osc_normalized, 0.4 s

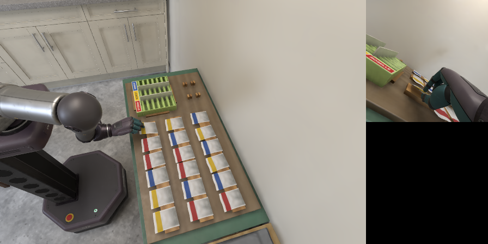R 478 -9 58, 69 2 -72, 72 1 70, 0, tips 16 37 123, 16 55 124, 6 44 70, -10 40 62, -21 39 56. Base. Camera 519 -515 808, 18 54 -82, 96 -26 3

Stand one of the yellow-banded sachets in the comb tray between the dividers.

[0.044, 0.048, 0.290, -0.004, 0.102, -0.018, 0.99, 0.005, 0.008, -0.007, 0.001, -0.021, -0.001, 0.001, 0.001, -0.026, 0.001, 0.005, -0.025, -0.004, 0.004, -0.016, 0.000, 0.000, 0.000]
